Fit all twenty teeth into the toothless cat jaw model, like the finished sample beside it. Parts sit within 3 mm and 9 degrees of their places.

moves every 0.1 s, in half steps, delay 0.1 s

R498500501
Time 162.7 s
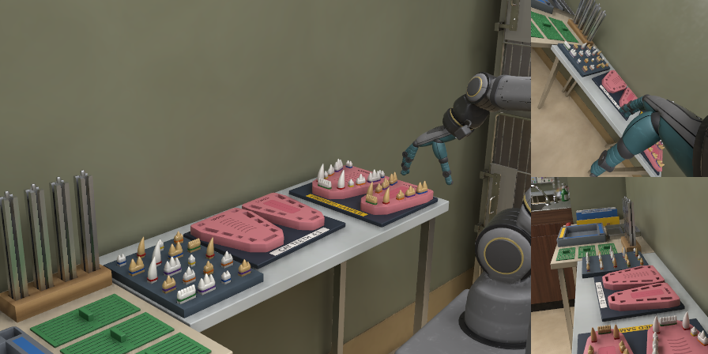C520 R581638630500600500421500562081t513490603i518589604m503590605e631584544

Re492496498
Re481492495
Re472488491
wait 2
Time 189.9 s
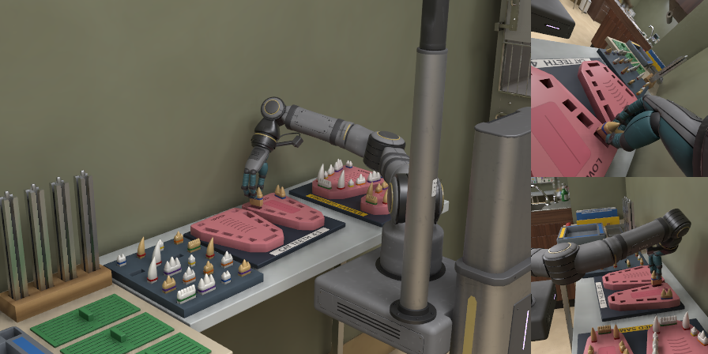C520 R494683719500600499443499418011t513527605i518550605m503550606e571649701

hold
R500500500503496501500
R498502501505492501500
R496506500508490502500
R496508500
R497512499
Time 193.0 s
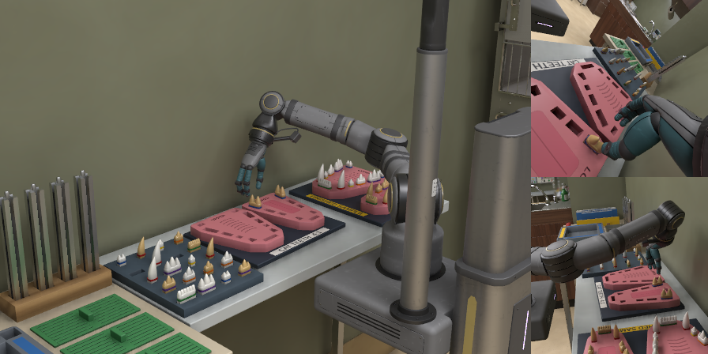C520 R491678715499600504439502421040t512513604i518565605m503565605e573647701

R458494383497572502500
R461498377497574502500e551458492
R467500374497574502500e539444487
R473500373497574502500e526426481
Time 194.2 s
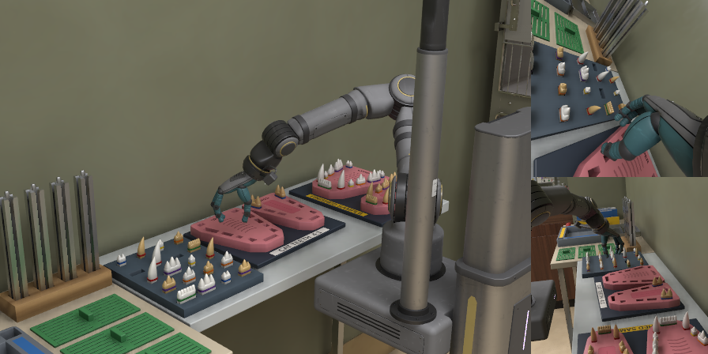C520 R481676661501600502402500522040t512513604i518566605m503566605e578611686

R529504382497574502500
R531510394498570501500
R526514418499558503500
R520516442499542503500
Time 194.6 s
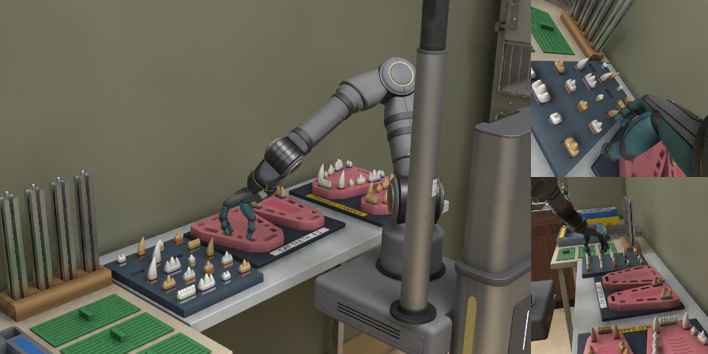C520 R485676642501600500418501557040t512513604i518566605m503566605e567598670

R513512467499526503500
hold
hold
hold
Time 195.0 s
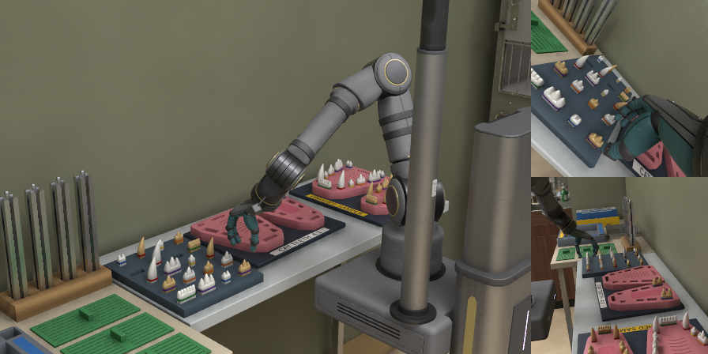C520 R487679634500600500429499571040t512513604i518566605m503566605e563594661

hold
hold
R499524503499500498500t500505500i500495500m501495500e486504496
R498548504e472506491
R498568504t500505500i500495500m500495500e459508489
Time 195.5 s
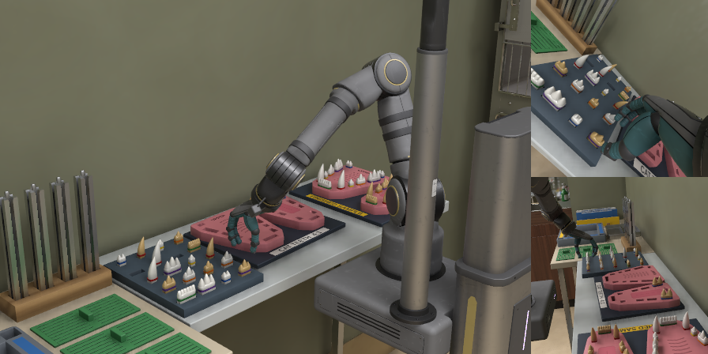C520 R488679634500600500430500571039t512513604i518565605m503565605e562594660

R499570503t500504500i500495500m500495500
R501556502t500504500i500495500m500495500
R501538502t500504500i500494500m500495500
R501520502t500504500i500494500m500495500
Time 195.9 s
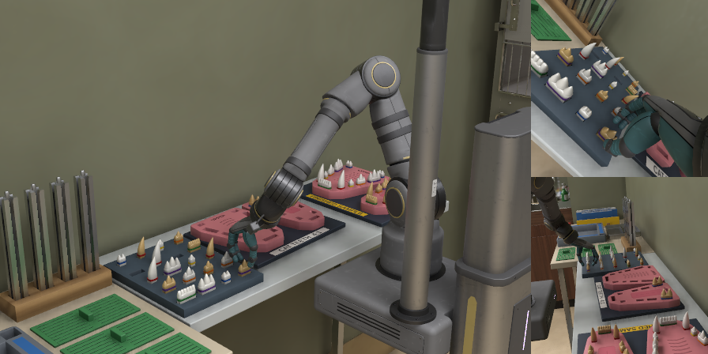C520 R487689635500600500430500571027t512519604i518558605m504558605e556596659

Rt500504500i500494500m500495500
Rt500504500i500494500m500495500
Rt500504500i500494500m500495500
Rt500505500i500494500m500495500
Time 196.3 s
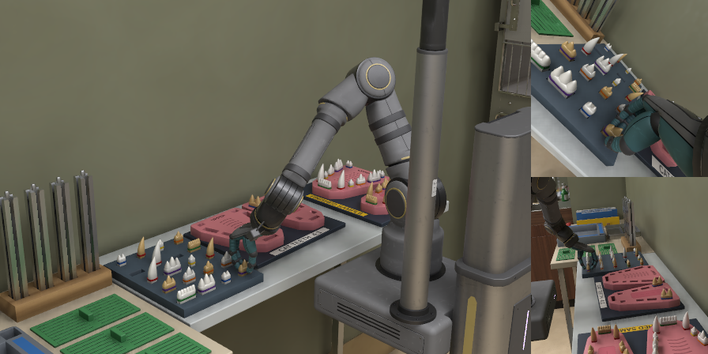C520 R487692635500600500430500571016t513523605i518551606m504552605e554597659

Rt500505500i500494500m500495500
Rt500500499i500499499m500495500
Rt500503499i500496498m500499499
R501498502t501508497i499494497m500499498
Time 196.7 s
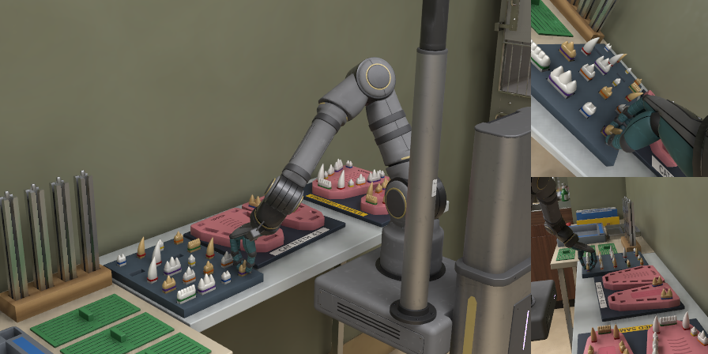C520 R487692635500600500430500571010t513525605i518548607m503548606e554596659

R501486502t501510498
R500468507
R492442526t501508498e547486505
R483420551500498500500m500498499e561490522
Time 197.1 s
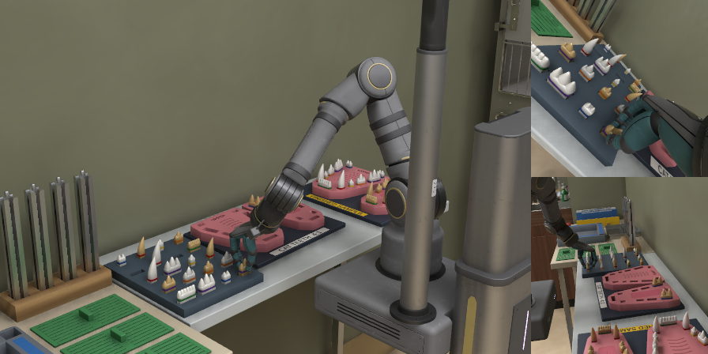C520 R487690635500600500430500571009t513526604i518547605m503548605e555596659

R473412589500488500500i500494498e573504555
R464418622500474500500e578522580
R466442649500458500500e582544603
R470464665501444502500
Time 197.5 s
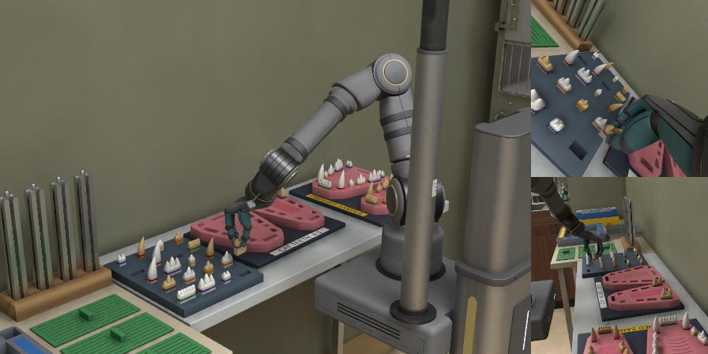C520 R484679645501600499427501568009t513526604i518547606m503548605e565596665

R485482670501436502500
R497492670501432502500
R513498666501430502500
R527500662501430502500
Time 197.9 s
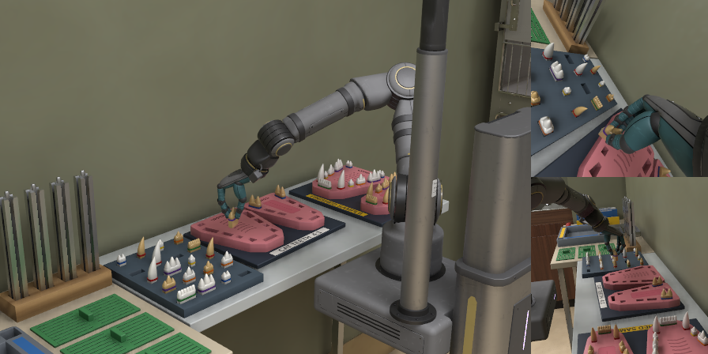C520 R480674669501600499410501543009t513526604i518547606m503548605e578606681

R542500656502430503500e578634575
R557502652502430503500e568640562
R572502645501428502500
R587502639501428502500
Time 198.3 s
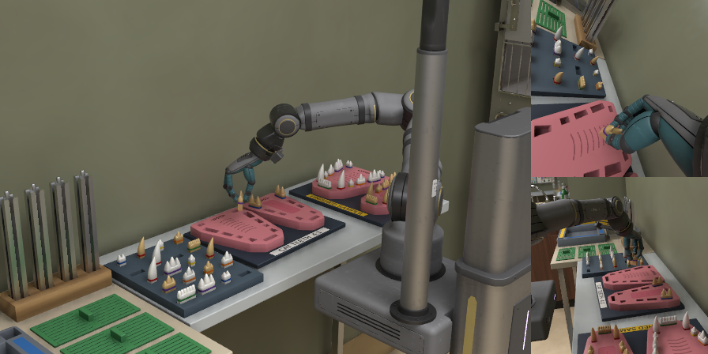C520 R485674693500600499400500509009t513526604i518547606m503548605e590625694

R602504633503426501500
R614508626501428502500e517578513
R616524613501428502500e510570510
R611540596500432500500e499560510
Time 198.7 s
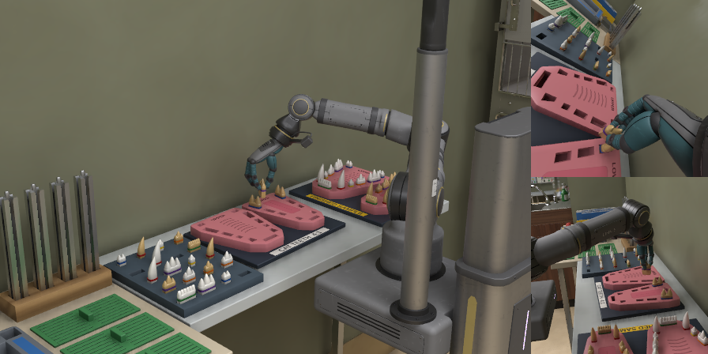C520 R500674714500600500404500472009t513526604i518547606m503548605e596641698

R588548569502444499500
R564548546502458499500
R536534526
hold
